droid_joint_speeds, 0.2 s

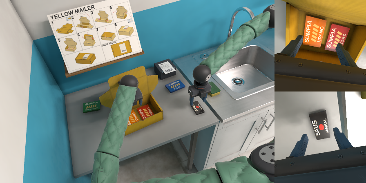R joints 95 27 -107 122 85 -75 111, 580 26 66, 0 0 -100, -28 -96 0, 66. L joints 58 61 -55 113 72 -92 37, 738 364 117, 17 -3 -98, -15 -99 0, 87. Torso joints 740. Base. Camera 70 628 956, 64 -30 -71, -52 -84 -12

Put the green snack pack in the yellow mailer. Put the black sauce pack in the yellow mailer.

[0.00, 0.02, 0.00, 0.00, 0.00, 0.01, -0.02, 0.40, -0.23, 0.53, 0.09, 0.02, -0.20, 0.88, -0.35, 0.21, 0.000, 0.000, 0.000, -0.01]
